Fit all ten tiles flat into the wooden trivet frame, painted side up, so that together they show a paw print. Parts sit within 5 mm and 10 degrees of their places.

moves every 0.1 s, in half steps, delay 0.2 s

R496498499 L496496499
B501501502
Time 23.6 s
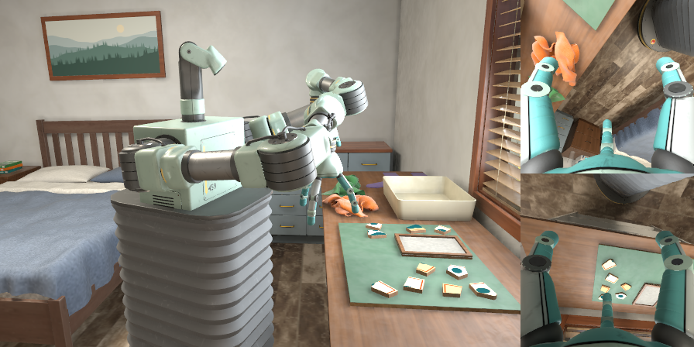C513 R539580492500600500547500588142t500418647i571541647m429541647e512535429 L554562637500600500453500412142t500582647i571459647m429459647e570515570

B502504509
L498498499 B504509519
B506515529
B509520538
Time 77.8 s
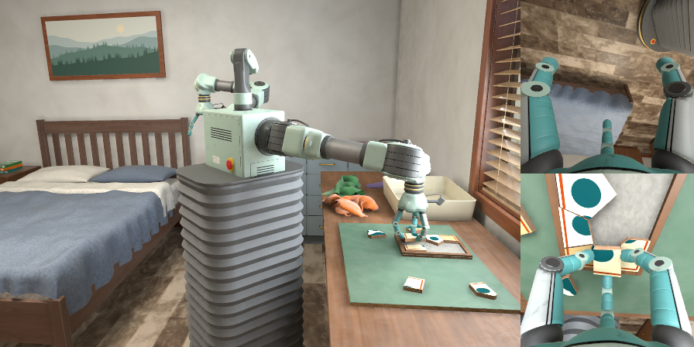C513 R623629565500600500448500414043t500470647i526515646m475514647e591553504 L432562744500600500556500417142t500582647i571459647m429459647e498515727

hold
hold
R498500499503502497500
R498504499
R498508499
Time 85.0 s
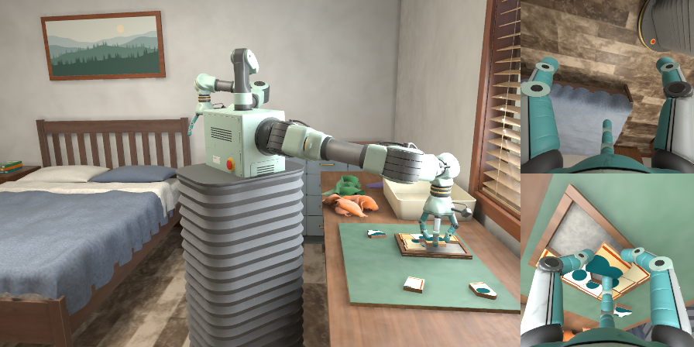C513 R640629553500600501400500494046t500469646i527515647m473516647e591555505 L432562744500600500556500417142t500582647i571459647m429459647e498515727

R496498499498500499500
hold
hold
R499500502500502500500
R499504502
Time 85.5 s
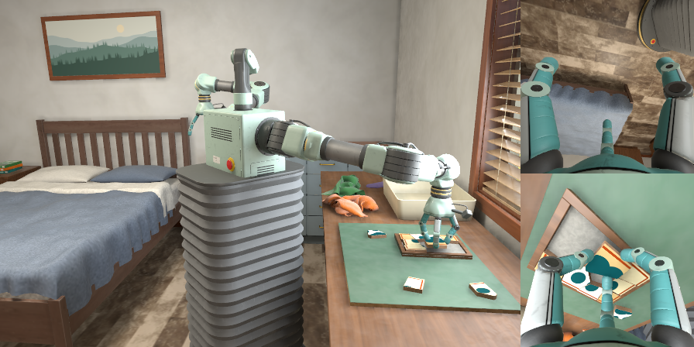C513 R640629553500600500400500495046t500469646i527515647m473516647e590555504 L432562745500600500556500417142t500582647i571459647m429459647e498515727

R499512502
R498516499
R498514499i492497497
R496508499
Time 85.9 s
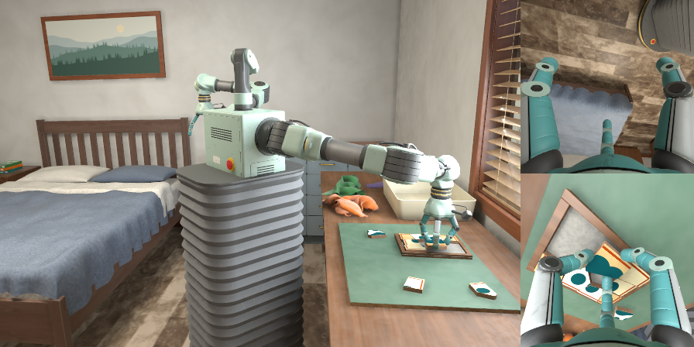C513 R640630553500600500400500496046t500469646i527515647m473516647e590555505 L432562744500600500556500417142t500582647i571459647m429459647e498515727

R494502498
R493500496
R495498496
hold
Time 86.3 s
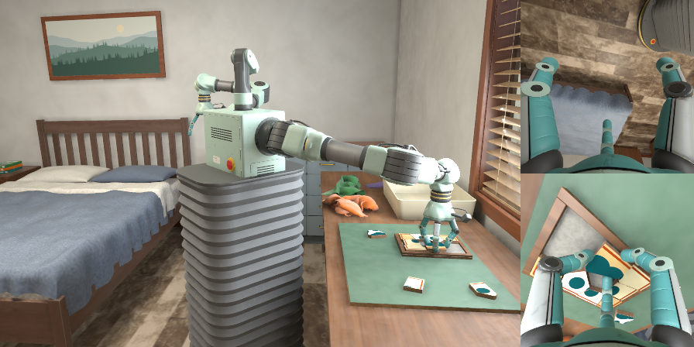C513 R640633553500600500400500496046t500469646i526516646m473516647e591556505 L432562744500600500556500417142t500582647i571459647m429459647e498515727

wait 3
R498496501
hold
hold
Rt500503499i496498499m504498499
R498494499t500501500i499500500m501500500
Rt500498500i501501500m499501500
Rt500497500i502501500m498501500
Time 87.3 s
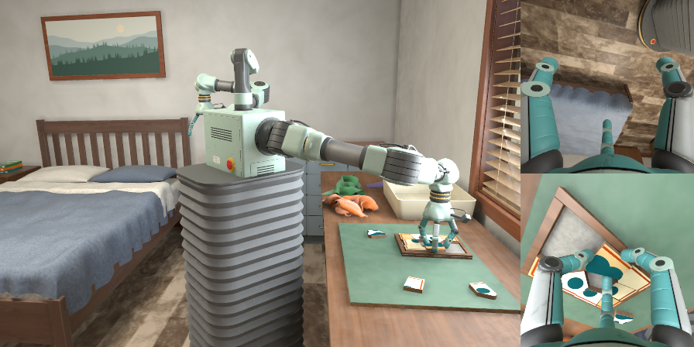C513 R639633553500600500400500496047t500469646i527516646m472516647e590556505 L432562744500600500556500417142t500582647i571459647m429459647e498515727

R498490499t500496500i503502500m497502500
R491484504t500493500i506504500m494503500
R462472527i506503500
R430462551t500496500
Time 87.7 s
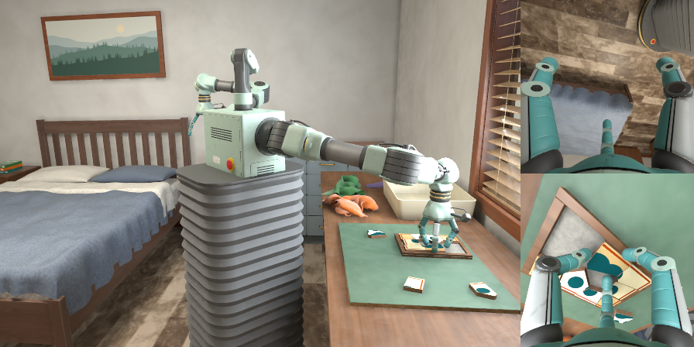C513 R639632553500600500400500496054t500465647i529517647m470517647e590556505 L432562744500600500556500417142t500582647i571459647m429459647e498515727

R411456567
R412458565
R438470545
hold
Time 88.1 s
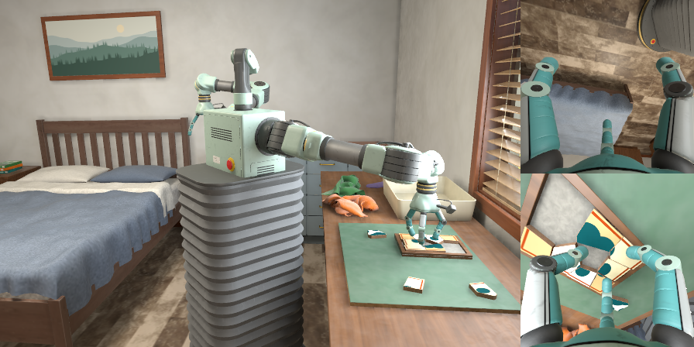C513 R629626560500600500400500496064t500460647i535520647m465520647e589554503 L432562744500600500556500417142t500582647i571459647m429459647e498515727

hold
hold
hold
hold
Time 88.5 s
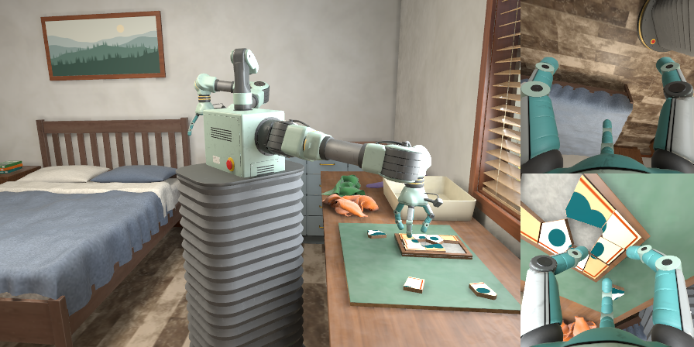C513 R623624565500600500400500496064t500460647i535520647m465520647e590554503 L432562745500600500556500417142t500582647i571459647m429459647e498515727

R500504500502516515500e512502516
R504512499504530532500
R508516500505540543500
R511518499505538541500
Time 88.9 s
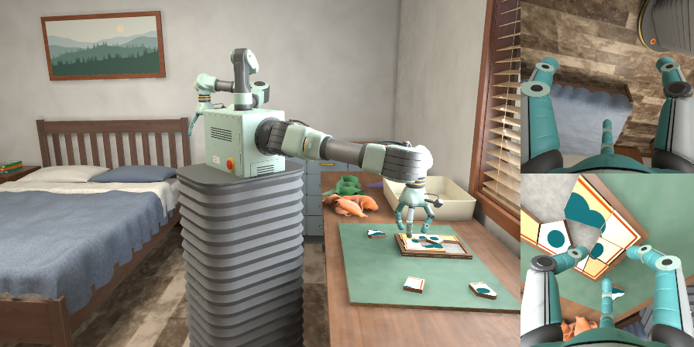C513 R623624565496600500400496499064t500460647i535520647m465520647e590554504 L432562744500600500556500417142t500582647i571459647m429459647e498515727

R506522500503526528500
R502528499
R498526499501506504500
R496520499
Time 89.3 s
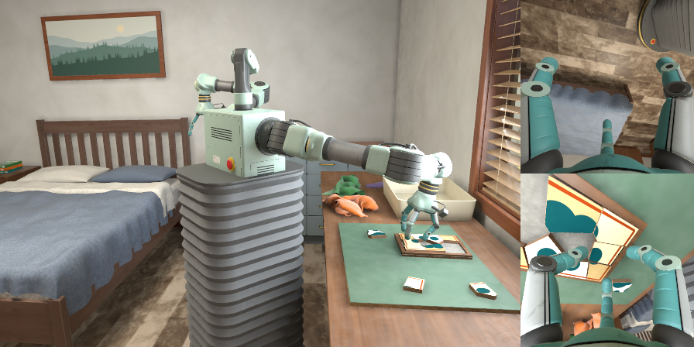C513 R624628565476597505405475518064t500460647i535520647m465520647e593556509 L432562745500600500556500417142t500582647i571459647m429459647e498515727

R491508502
R487502503
R482498504
R483498502
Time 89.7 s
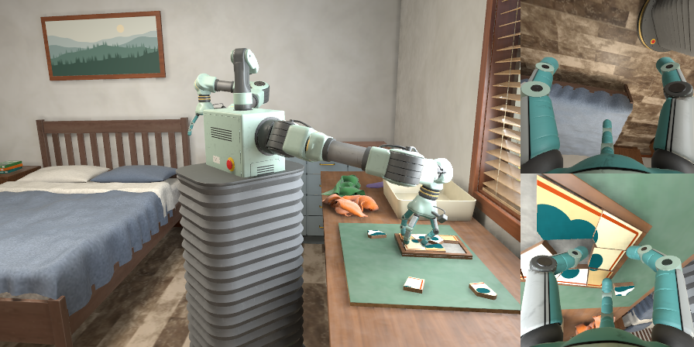C513 R624631565475597506406474520064t500460647i535520647m465520647e594558509 L432562744500600500556500417142t500582647i571459647m429459647e497515727

hold
R494496500
R502486499
R509474496
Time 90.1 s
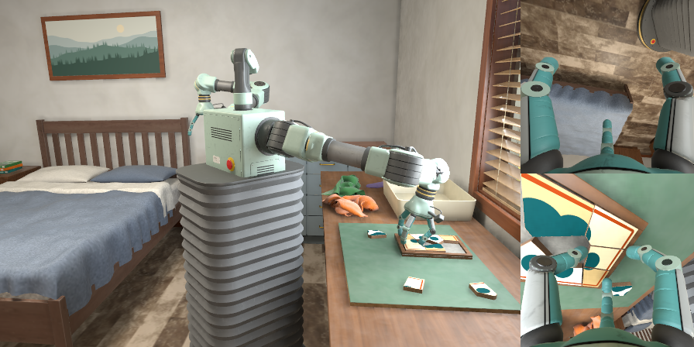C513 R622631565475597506405474520064t500460647i535520647m465520647e593558508 L432562744500600500556500417142t500582647i571459647m429459647e498515727

R509462496
R502460499
R498470499
hold
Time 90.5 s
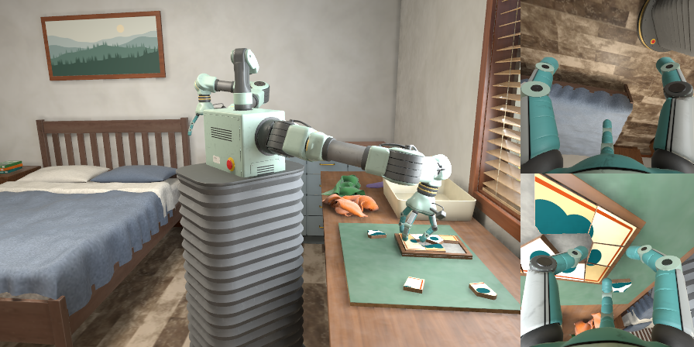C513 R623628565475597506405474520064t500460647i535520647m465520647e593557508 L432562744500600500556500417142t500582647i571459647m429459647e498515727

hold
R498496499
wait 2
R492494483501490496500t500494500i505503500m495503500
R483490462504478495500
